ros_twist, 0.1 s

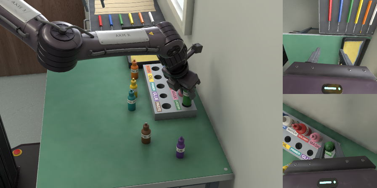R 651 -223 882, 35 25 -90, 57 -82 0, 29. L 373 332 950, 21 -1 -98, 98 0 21, 60. Base. Camera 383 -1126 1610, 10 78 -62, 99 -13 -1

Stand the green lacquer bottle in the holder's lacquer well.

right_twist: {linear: {x: 0.001, y: 0.002, z: -0.011}, angular: {x: 0.00, y: 0.01, z: 0.05}}
right_gripper: {position: 0.025}
left_twist: {linear: {x: 0.000, y: 0.000, z: 0.000}, angular: {x: 0.00, y: 0.00, z: 0.00}}
left_gripper: {position: 0.060}
cmd_vel: {linear: {x: 0.000, y: 0.000}, angular: {z: 0.00}}
